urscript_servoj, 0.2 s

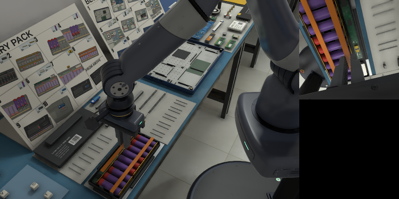R joints -10 44 86 0 49 -47, 522 81 64, 0 0 -100, 84 -55 0, 9. Torso joints 515. Camera 464 591 687, -2 -74 -68, -100 4 -1
servoj([-0.1749, 0.7713, 1.5068, -0.0051, 0.8628, -0.8154])
rq_move(235)
set_torso([0.515])

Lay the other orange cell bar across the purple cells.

servoj([-0.2212, 0.7921, 1.4926, 0.0021, 0.8559, -0.7738])
rq_move(255)
